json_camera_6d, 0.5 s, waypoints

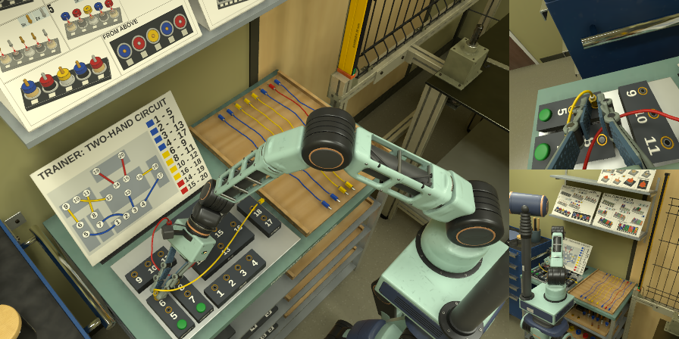R -231 293 1201, -52 82 24, -71 -57 41, 13. Base. Camera 1208, 1 -61 -80
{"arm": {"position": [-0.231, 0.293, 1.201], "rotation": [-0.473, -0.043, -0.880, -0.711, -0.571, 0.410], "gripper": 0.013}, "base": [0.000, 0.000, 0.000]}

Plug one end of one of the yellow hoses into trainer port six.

{"arm": {"position": [-0.232, 0.296, 1.206], "rotation": [-0.475, -0.042, -0.879, -0.711, -0.571, 0.411], "gripper": 0.000}, "base": [0.000, 0.000, 0.000]}
